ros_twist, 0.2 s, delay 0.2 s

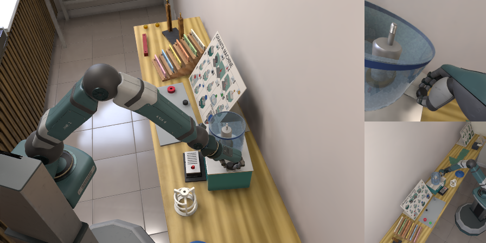R 305 -555 953, 14 2 -99, 19 -98 0, 17, tips 13 31 124, 25 62 125, 7 64 125. Base. Camera -386 -654 1954, 63 25 -74, 31 -95 -6

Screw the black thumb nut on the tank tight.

twist: {linear: {x: 0.000, y: 0.002, z: 0.000}, angular: {x: 0.08, y: -0.38, z: -0.49}}
gripper: {position: 0.002}
thumb: {thumb_x: 0.000, thumb_y: 0.000, thumb_z: 0.000}
index: {index_x: 0.000, index_y: 0.000, index_z: 0.000}
middle: {middle_x: 0.000, middle_y: 0.000, middle_z: 0.000}
cmd_vel: {linear: {x: 0.000, y: 0.000}, angular: {z: 0.00}}
